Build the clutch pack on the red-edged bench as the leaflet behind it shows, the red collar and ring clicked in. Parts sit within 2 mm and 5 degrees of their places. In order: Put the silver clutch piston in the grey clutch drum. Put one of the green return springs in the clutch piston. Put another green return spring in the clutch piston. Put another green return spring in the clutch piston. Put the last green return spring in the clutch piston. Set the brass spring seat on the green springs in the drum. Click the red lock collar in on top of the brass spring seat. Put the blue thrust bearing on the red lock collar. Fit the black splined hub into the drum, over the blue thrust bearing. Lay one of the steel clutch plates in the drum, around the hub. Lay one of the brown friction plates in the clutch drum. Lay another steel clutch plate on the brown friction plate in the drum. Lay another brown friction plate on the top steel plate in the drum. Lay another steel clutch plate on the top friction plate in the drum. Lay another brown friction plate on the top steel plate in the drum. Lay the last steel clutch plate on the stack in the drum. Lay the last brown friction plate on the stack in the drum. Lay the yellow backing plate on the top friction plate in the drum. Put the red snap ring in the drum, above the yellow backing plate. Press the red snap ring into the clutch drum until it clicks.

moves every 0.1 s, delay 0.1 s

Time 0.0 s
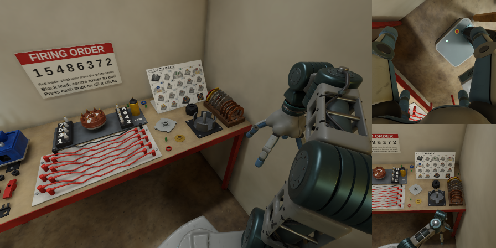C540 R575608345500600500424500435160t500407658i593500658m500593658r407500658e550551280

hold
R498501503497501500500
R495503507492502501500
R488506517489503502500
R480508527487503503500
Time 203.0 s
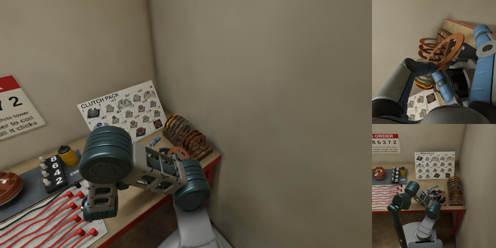C540 R478644364569528566445580524000t500493656i597500655m500507657r403500655e455570308

R483502500496489484500
R484501500497489485500
R484501501497489485500
R484500502496489484500
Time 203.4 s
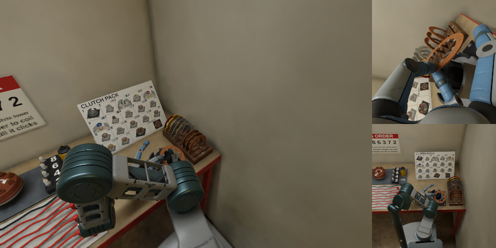C540 R471645364563517576462592511000t500493656i597500655m500507657r403500655e445577301

R485499503496489484500
R486499503496490485500
R488499503497490486500
R490498502497492489500
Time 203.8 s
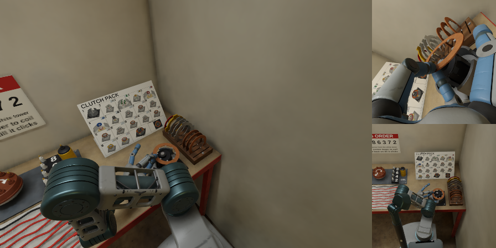C540 R464645366553508584483599501000t500493656i597500655m500507657r403500655e439581296

R493498501498494492500
R496499501499497496500
R499500501
hold
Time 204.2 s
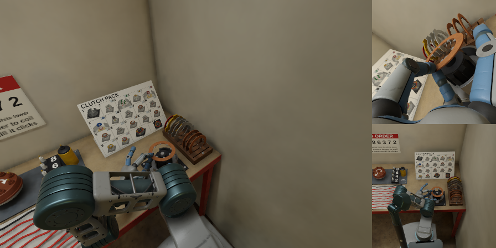C540 R460644367546505588496600497000t500493656i597500655m500507657r403500655e438583292

hold
R501511500498499501500
R501522500497498501500e502510500
R501525501497499502500m500454451
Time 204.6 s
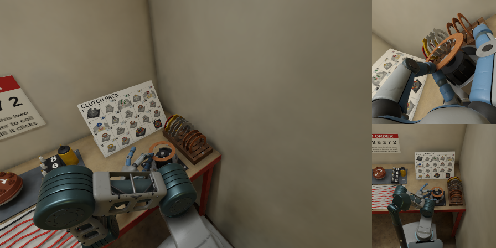C540 R461646367546506589495600496000t500493656i597500655m500507657r403500655e438583293

R501523501497500502500
R500522500498500503500
R500520500498500503500
R500513500497500504500
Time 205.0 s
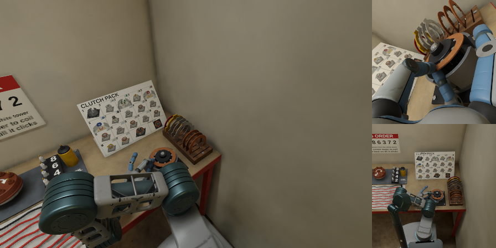C540 R461656367545510589492599492000t500493656i597500655m500507657r403500655e437589292

R500506500497500504500
R500502500497500505500
R500501500497500505500t500524483m500461466
R500499501496500504500t500509495m500485491
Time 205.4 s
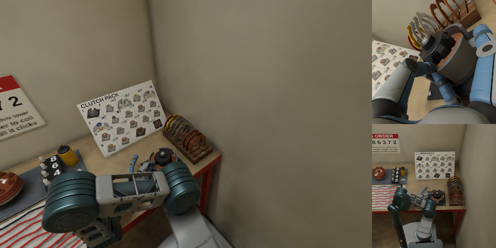C540 R461660367544517588486598489000t500493656i597500655m500507657r403500655e438588293

R500498500495500503500t500499500m500501500
R500497500495500502500t500497500m500503500
R500498501495500502500t500495500m500504500
R500499501t500492500i512500494m500506499r488500494
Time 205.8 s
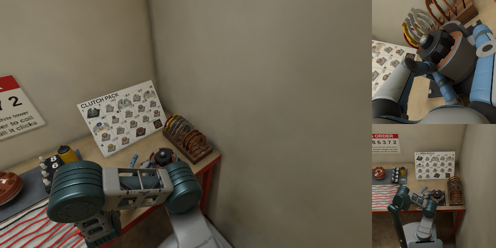C540 R461660367543524587481597482000t500491656i597500655m500510658r403500655e442582296

Rt500491501i515500492m500506499r485500492
Rt500491502i519500489m500504500r481500489
Rt500492503i514500490r486500490
Ri513500490r487500490
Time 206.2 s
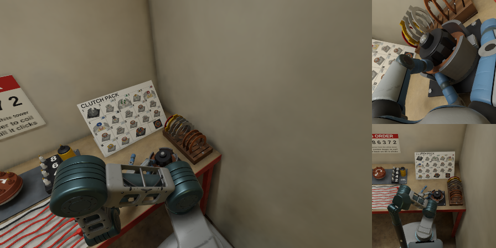C540 R461660367543527586480596480014t500483656i610500649m500517657r390500649e444580297

R500500500
R500500500499500501500i506500495r495500495
R499501499496500502500t500500501
R497503498491500504500t500501500m500499500
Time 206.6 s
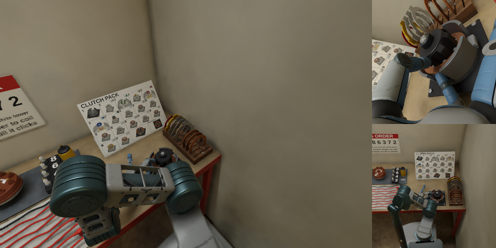C540 R460659367542528586480596479019t500479658i623500639m500517658r377500640e444580297

R494503497488500506500t500502500r499500499
R493502497486500507500t500503499
R492500495485500507500t500504499
R490495494486501507500
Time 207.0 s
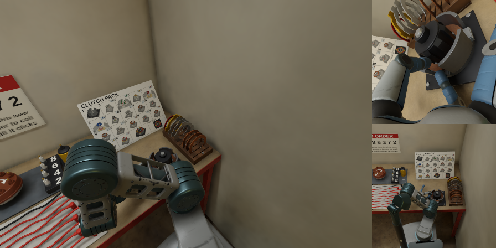C540 R458661366540544581472589465016t500480658i624500638m500516657r376500638e452571303

R490483495492504507500
R491473496499507508500
R497470503504511509500
R505472512505514510500
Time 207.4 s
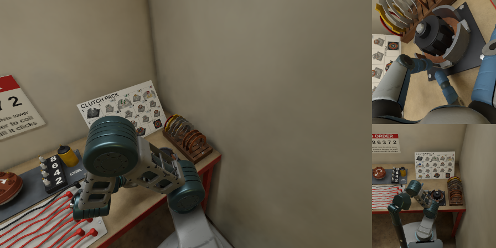C540 R454655363538558572461581456013t500483657i624500638m500516658r376500638e462562308

R511476518506516511500
R514478520506516511500
R515480521506515511500
R516482522506515511500
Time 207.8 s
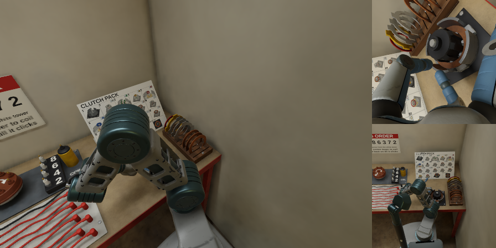C540 R458644369544559568441576473013t500483657i624500638m500516658r376500638e469558314

R517483523506515511500
R516484523505515512500
R517485523505515512500
R518485523506516511500
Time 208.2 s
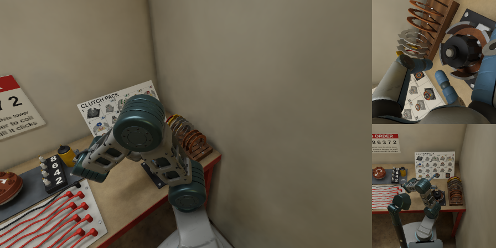C540 R465637379548562562425565493013t500483657i624500638m500516658r376500638e476556319

R518486523506515511500
R518486524505515511500
R519487524505515511500
R518488524505515511500
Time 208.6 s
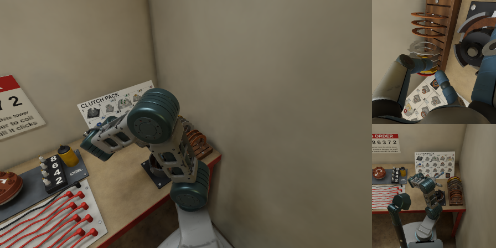C540 R473631388551566555416552517013t500483657i624500638m500516658r376500638e483555324

R518488524506515511500
R518489524506515511500
R519490525505515511500e513502512
R519491525505515511500
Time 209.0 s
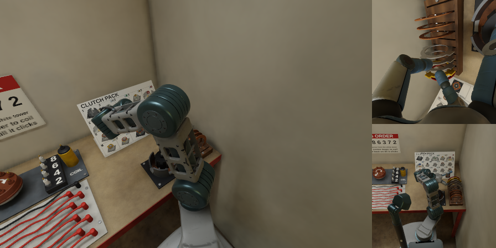C540 R481626398552570549415535540013t500483657i624500638m500516658r376500638e487555328

R520492525506515511500
R519494525506515511500
R519497525505515512500
R520501525505514512500
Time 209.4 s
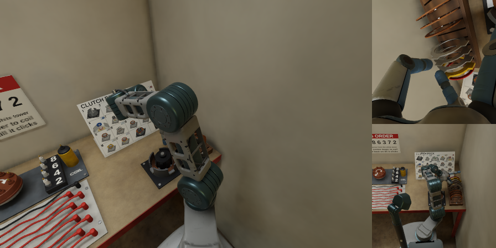C540 R489623409551575543422518560013t500483657i624500638m500516658r376500638e492556334

R517507521505514511500
R513514516505513510500
R507519509503508506500
R503520503502503503500
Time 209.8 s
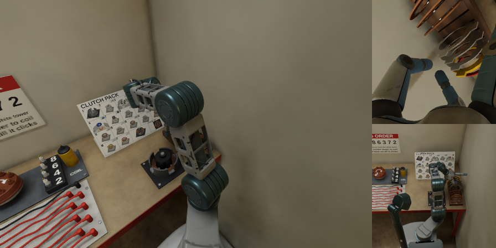C540 R497626417546580538436502576013t500483657i624500638m500516658r376500638e495557339

R500513500
hold
hold
hold
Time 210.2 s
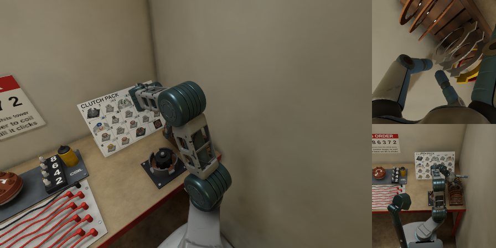C540 R497632418546581538438498578013t500483657i624500638m500516658r376500638e497558340

R498507500499500499500
R497515501498501498500
R498517502
R499514501
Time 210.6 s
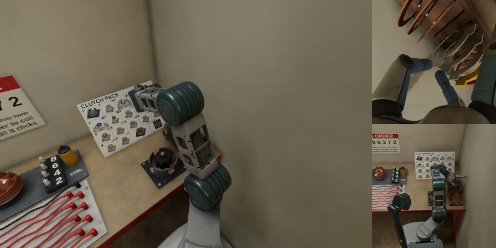C540 R497635419547581536438500579013t500483657i624500638m500516658r376500638e495559341

R501508499
hold
Rm500501500
Rt500505500m500496500
